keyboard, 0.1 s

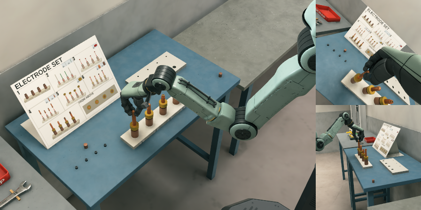R -92 1234 1097, 0 100 0, -83 0 55, 4, tips 20 43 148, 31 65 150, 8 67 149, -13 51 68. Base. Camera 1402, 0 74 68, 100 0 0

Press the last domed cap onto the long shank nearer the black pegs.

> f2 x4 thumb 0 2 -2 index 0 -2 -1 middle -1 -1 -1
